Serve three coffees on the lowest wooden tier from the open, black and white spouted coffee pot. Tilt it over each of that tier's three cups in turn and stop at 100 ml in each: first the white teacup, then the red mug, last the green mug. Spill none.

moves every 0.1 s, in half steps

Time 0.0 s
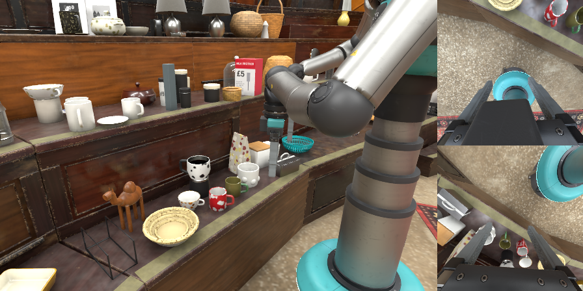C521 R569587492500600500476500403080e631503504 L537582413500600500524500597080e547525346

R500500500500500500460
R490496500502502501460 L500500497
R477492501502506504460 L498500496
R463488500504508508460 L497500493
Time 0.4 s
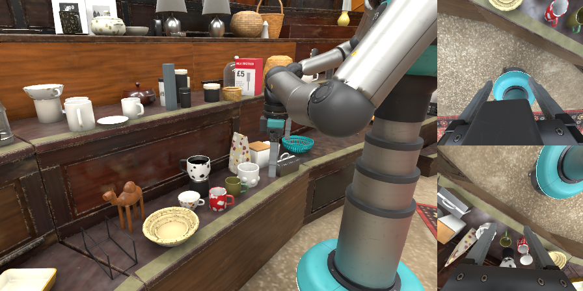C521 R567586492499600501474500404061e630504504 L537582412500600500524500597080e547525345

R454486502506510509465 L499500492
R444482502507514510500 L498500489
R433478504508516513500 L496500485
R420474505508520516500 L496500482
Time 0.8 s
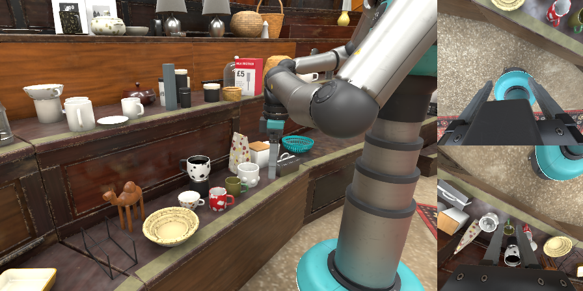C521 R553582492490599507463503407026e625509502 L536582409499600500524500597080e547524343

R409470504510522517500 L496500482
R396466504512526521500 L495500479
R385460506514528522500 L495500477
R379456507515530523500 L494500474
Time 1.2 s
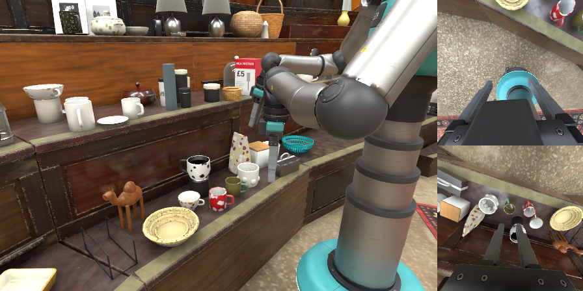C521 R530574494478596519445504417026e611517496 L535582405500600500524500597080e548523339

R376456505514530525500 L493500475
R376456505514530525500 L493500475
R379456507514530525500 L493500475
R387460507514528522500 L495500477
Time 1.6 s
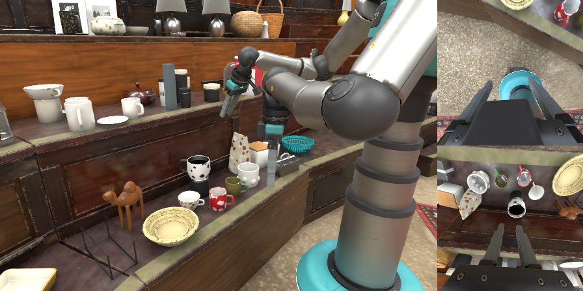C521 R507566495469589533429501430026e591522487 L534582400499600500524500597080e548522334

R395462506514526522500 L495500479
R406466504513524519500 L494502481
R419470504510520517500 L496502482
R433476504508514513500 L498500486
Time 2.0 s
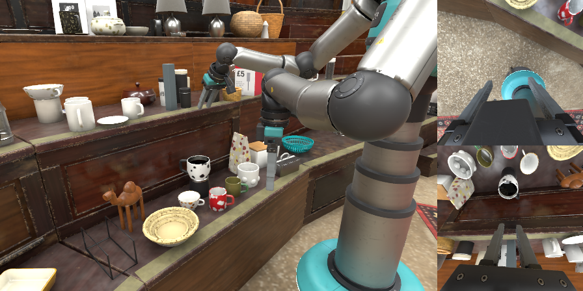C521 R484558496464580547417496444026e573519477 L533582395500600500524500597080e549521330

R446482503504508508500 L498498489
R457486501502504504500 L497500490
R463488500 L497500490
R476492500
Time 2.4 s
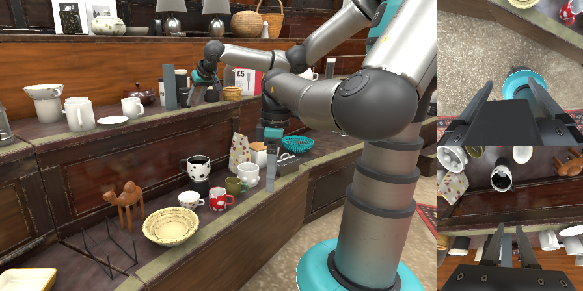C521 R475554496463579550416494447026e564514472 L532582393500600500524500597080e549520328

R490496500
R499500502
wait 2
R500504500 L500504500
R500510500e501508506 L500512500e497508500
